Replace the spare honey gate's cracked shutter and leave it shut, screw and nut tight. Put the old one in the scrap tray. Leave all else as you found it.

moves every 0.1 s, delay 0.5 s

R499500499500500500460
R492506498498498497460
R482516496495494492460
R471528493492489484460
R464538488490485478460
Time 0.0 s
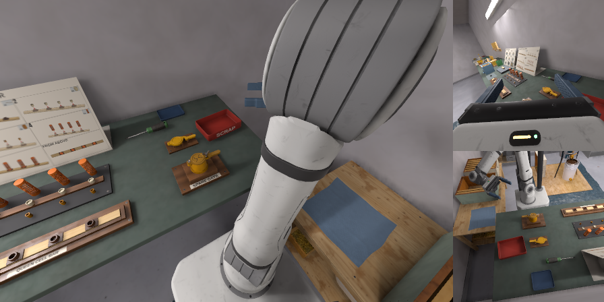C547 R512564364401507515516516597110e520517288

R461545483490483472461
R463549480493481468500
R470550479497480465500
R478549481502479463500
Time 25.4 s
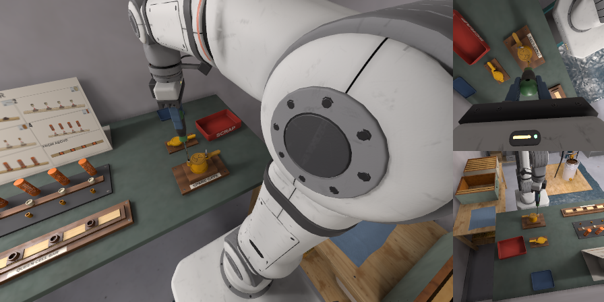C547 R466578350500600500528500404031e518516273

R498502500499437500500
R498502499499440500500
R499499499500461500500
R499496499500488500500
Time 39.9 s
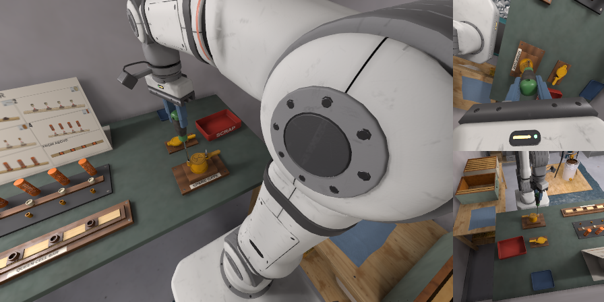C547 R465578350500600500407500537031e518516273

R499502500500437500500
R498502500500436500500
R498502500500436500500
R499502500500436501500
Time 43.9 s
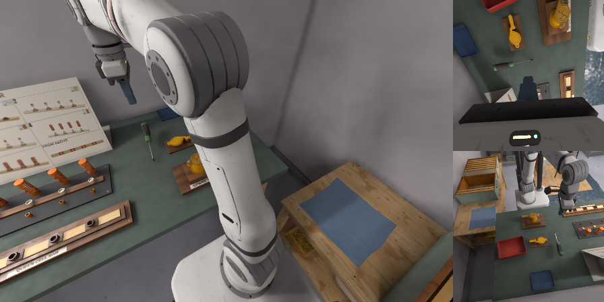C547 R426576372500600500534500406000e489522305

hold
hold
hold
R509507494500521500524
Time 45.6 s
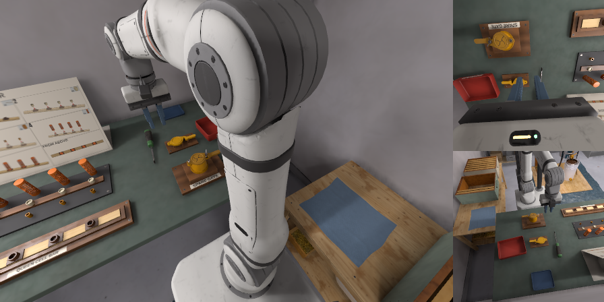C547 R445590361500600500409500458024e503517291

R522518487500550499500
R519520488500546499500
R514524491500532500500
R507528495500518500500
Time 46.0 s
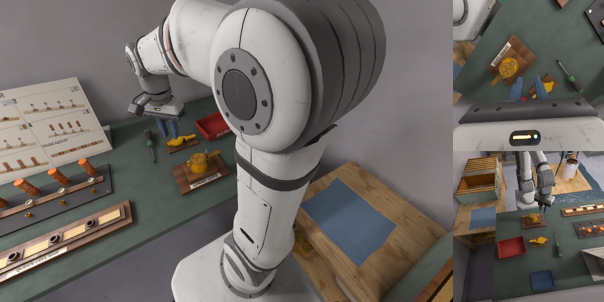C547 R455598356500600500405500531024e509516285

R502525498500507500500
R499519499
R500510499
R499504500
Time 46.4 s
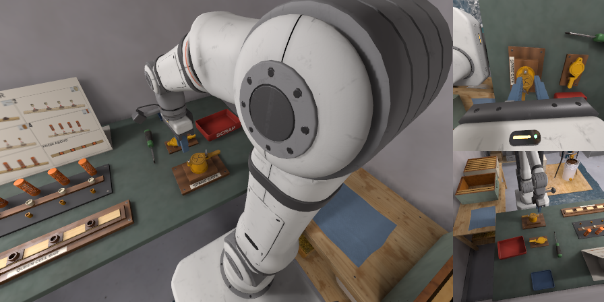C547 R465607351500600500448500586024e514516279

hold
hold
R499506499
R499511499
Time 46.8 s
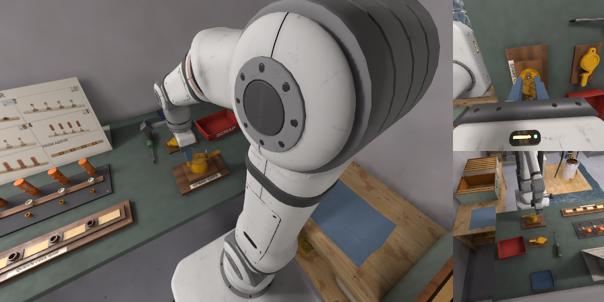C547 R465615350500600500454500589024e513516280

R499512499
R499508499
R499504499
hold
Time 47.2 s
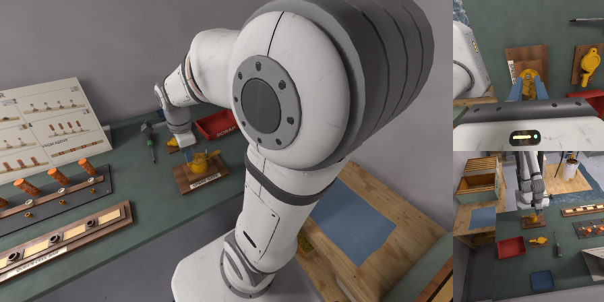C547 R465615350500600500454500589024e513516281

hold
R499501500500501499497
hold
R499500500500500500500
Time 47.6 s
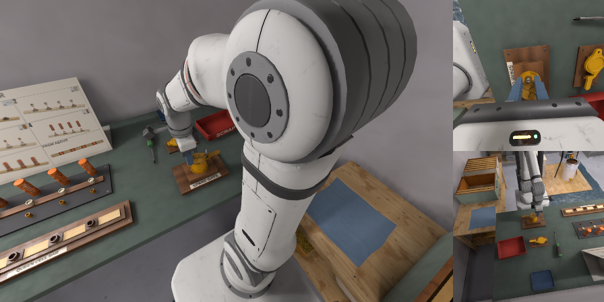C547 R465619350500600500454500589024e512516282

R499500499500500500497
R499500499500500500500
R499501499500500500497
hold
R499500499500500500497
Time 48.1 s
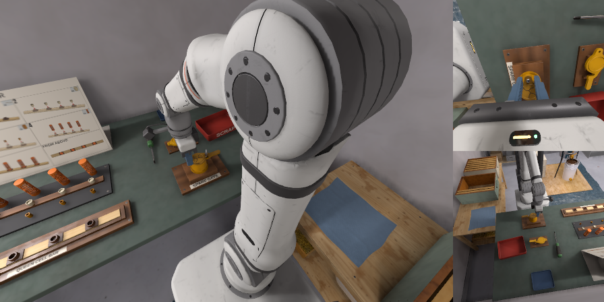C547 R465620350500600500454500589021e511516283

R499500500
R499500500500500500497
hold
R499500500500500500497
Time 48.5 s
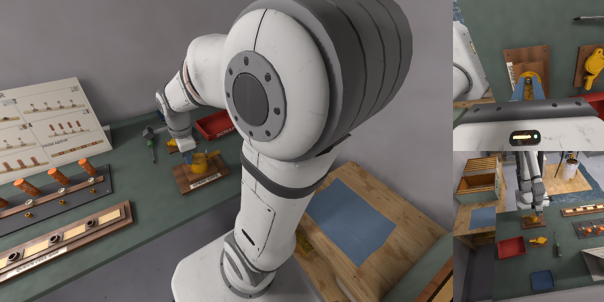C547 R465619350500600500454500589015e511516283

hold
hold
hold
hold
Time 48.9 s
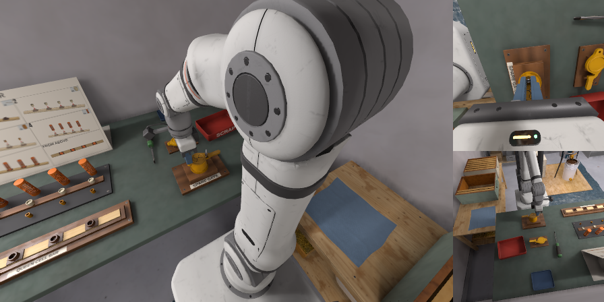C547 R465619350500600500454500589009e511516283

R499500500501489500500
R499500500501475500500
R499500500500459500500
R499500500500448500500
R499500500500442500500
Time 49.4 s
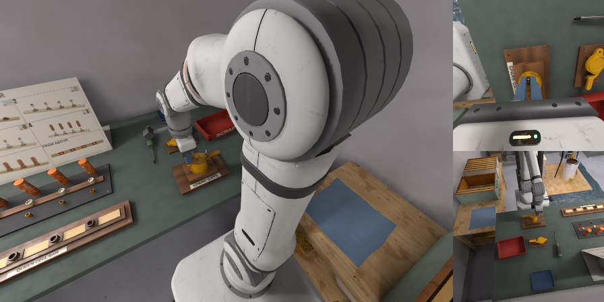C547 R465619350500600500454500589008e511516283

R499500500500440500500
R499500500500440500500
R498500500500440501500
R498500500500440501500
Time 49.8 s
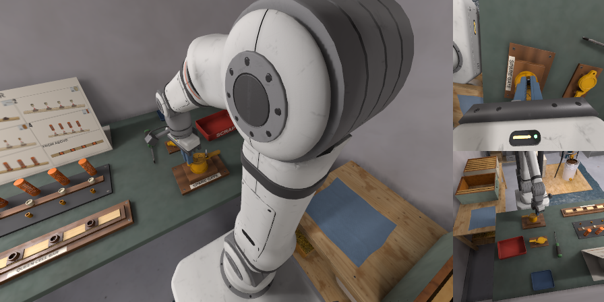C547 R465619350500600500422500562008e511516283

R498500500500440501500
R498500500500440500500
R499500500500440500500
R499500500500440500500
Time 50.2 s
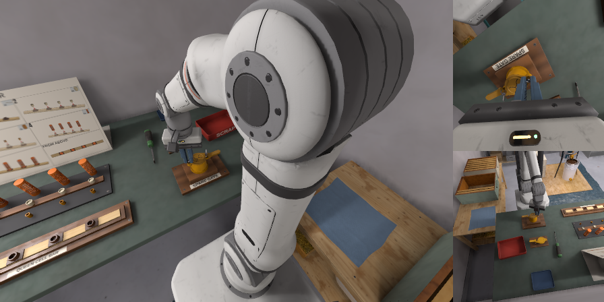C547 R465619350500600500402500482008e511516283

R498500499500441501500
R498501499500440501500
R498500500500444501500
R498500499500464500500
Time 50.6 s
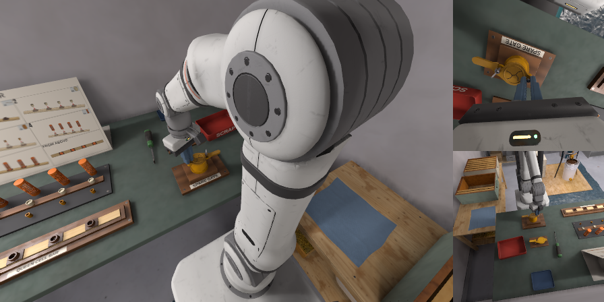C547 R465619350500600500459500409008e511516283

R498499499500486500500
hold
hold
hold
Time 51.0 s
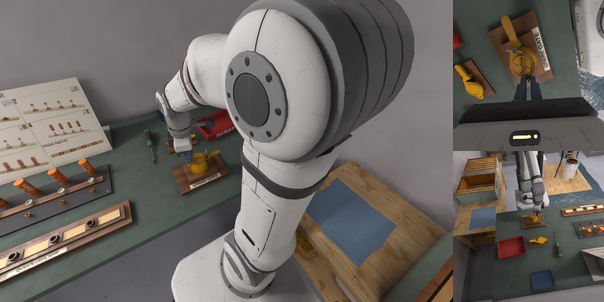C547 R465619350500600500531500405008e511516283

R498494499
R498487500
R496482504
R493483512
R483491529500500500500
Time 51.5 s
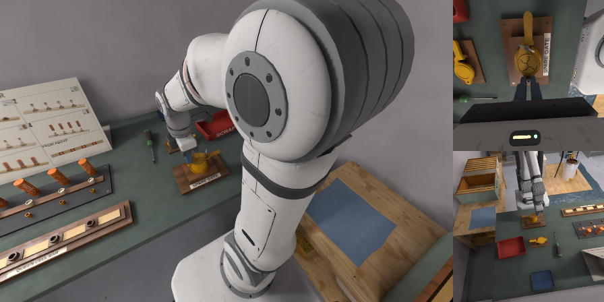C547 R465619350500600500551500414008e511516282

R474501544
R469510552
R470514552500501500500
R471517551501502500500
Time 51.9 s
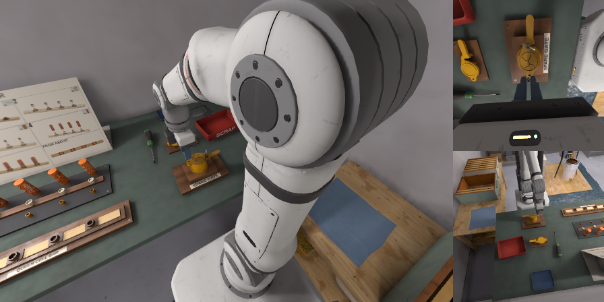C547 R464613351500600500551500414008e512516281

R471520550501502500500
R474522545501502500500
R479522536
R488522521
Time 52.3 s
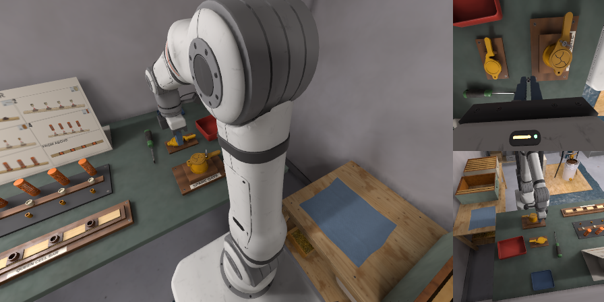C547 R454614369500600499551499414008e503518295

R495521507
R499514500
hold
R499501499
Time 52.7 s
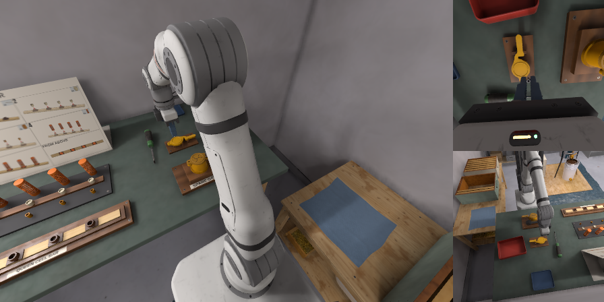C547 R444622389501600499549499413008e491525315

hold
R498500498
R494501495
R490502492
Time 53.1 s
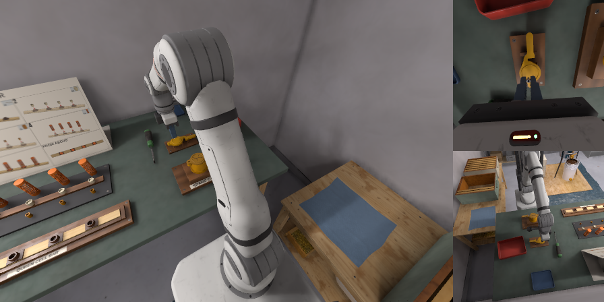C547 R442629392500600500549500413008e486529322

R487502490
R488502491
R492503494
R496504497
R498504499
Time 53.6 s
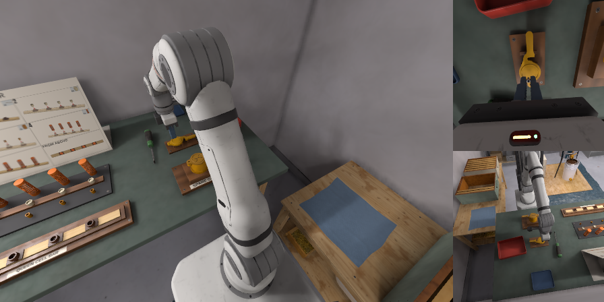C547 R441629392500600500549500413008e486529321

R499503499
R499503499
R500503500
R499503500
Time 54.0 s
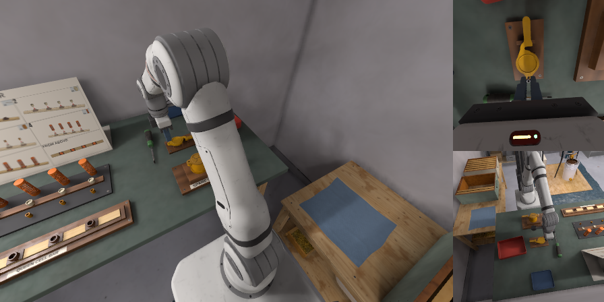C547 R436630388500600500549500413008e485529320

R499502500
R499502499
R500502499
hold
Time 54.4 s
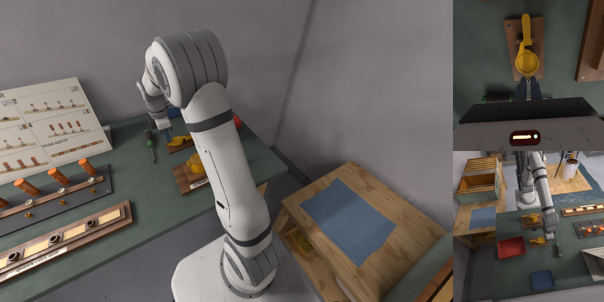C547 R436631388500600500549500413008e484530321

R499501500
hold
hold
R499501499
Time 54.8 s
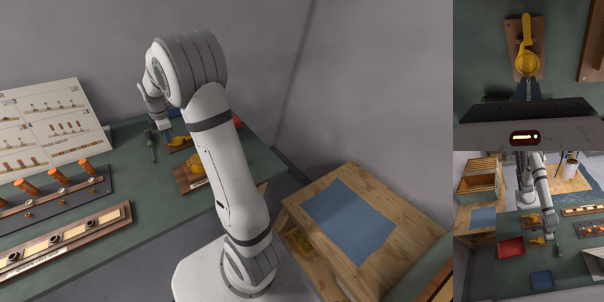C547 R436632388500600500549500413008e484530321

R499502499
R499504499
R499505499500500500516
hold
hold
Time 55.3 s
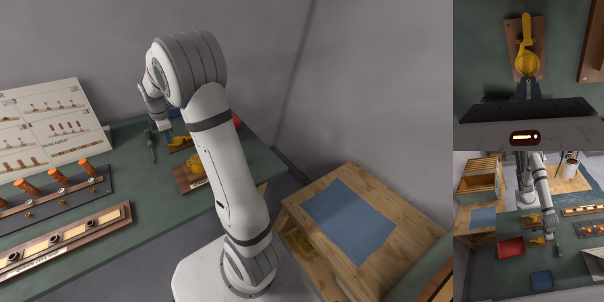C547 R436633388500600500549500413008e484530321

hold
hold
hold
hold
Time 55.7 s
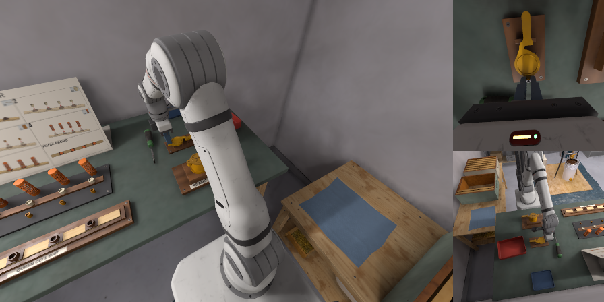C547 R436634388500600500549500413008e483530321

hold
R500489499500501500500
R501478498499503501506
R508472494498516503500
R517475490495531506500
R524476486492544508500
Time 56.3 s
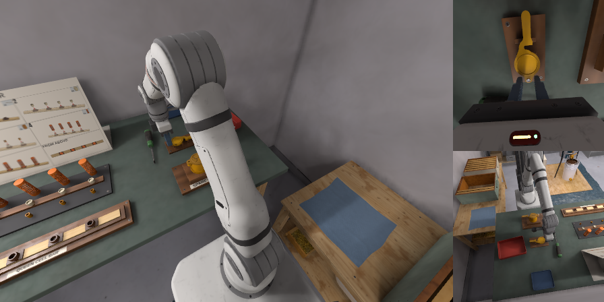C547 R436634388500600500549500413024e483530321

R528476484489551508500
R529476483486554507500
R530477483483553506500
R530478483481552504500
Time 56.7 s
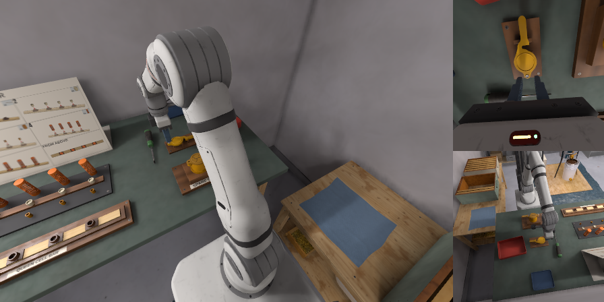C547 R439626387497600498535499406030e489526317

R531480484479552503500
R533485485476551502500
R537490487474550501500
R539495489472548499500
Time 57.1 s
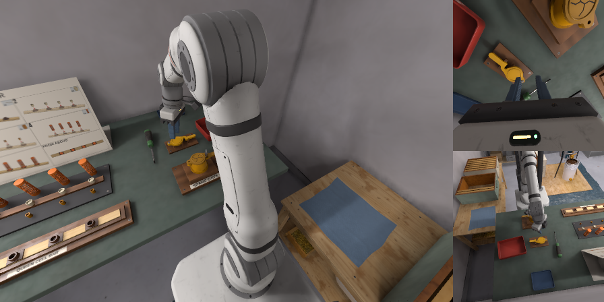C547 R449617381483598491473486405030e498522310

R541499489471547498500
R542501490469546497500
R543501491467545496500
R542502491465542495500
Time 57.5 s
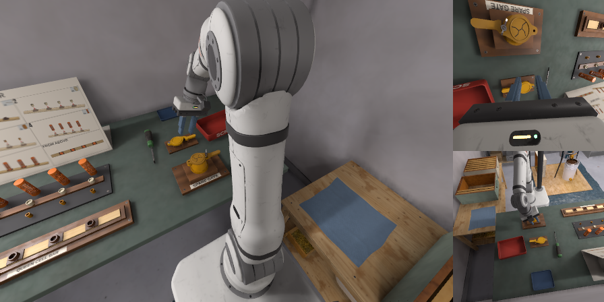C547 R464608374464591480416459465030e508519302

R539503491465538495500
R524510490473528496500
R508517490483517497500
R495520491492507498500
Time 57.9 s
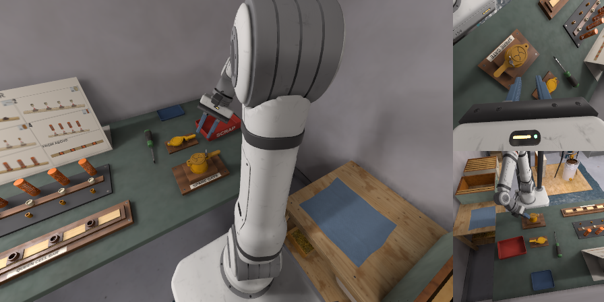C547 R482607370449582472417463543030e514519302

R492516494
R494509497500500499500
hold
R499501499
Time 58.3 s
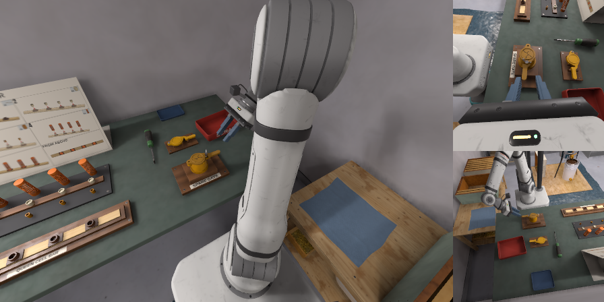C547 R495610366438571466448496586030e518520307

hold
R498501499
R494507496
R491514493500501500500
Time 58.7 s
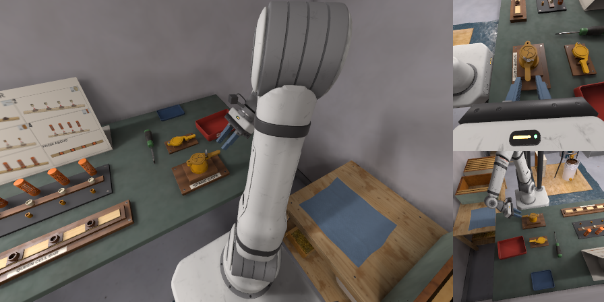C547 R493615364438570466452500588030e518520308

R489515492
R490513493
R490510495
R492509496
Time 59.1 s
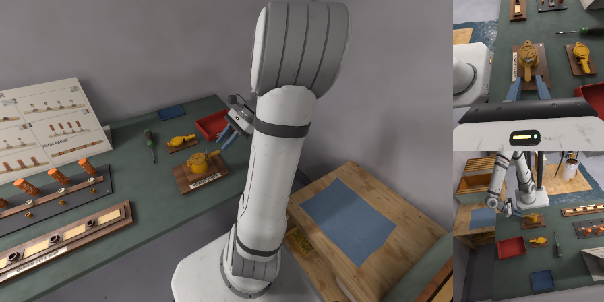C547 R493616364438571466452500588030e518520308

R495506497
hold
hold
R499500499500500500470
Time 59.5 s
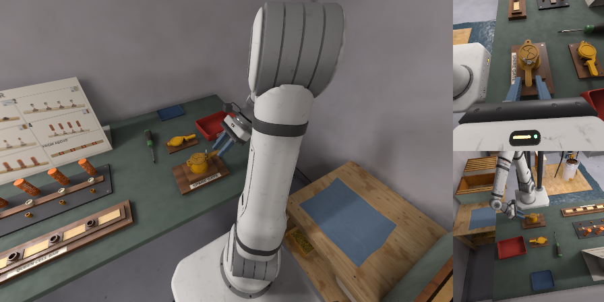C547 R489622361438571466453500588030e517520309

hold
hold
hold
hold
hold
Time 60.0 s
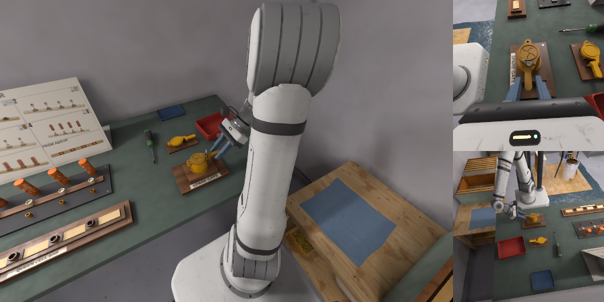C547 R487623360438571466452500588030e517521310

hold
hold
R496500507
R492500514
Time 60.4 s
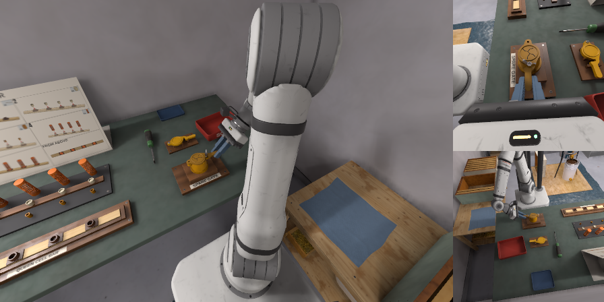C547 R487623360438571466452500588014e517521310

R488499519
R487497521
R486489525
R487483532501500500500
R496484542501500499500
R507490551501500498500
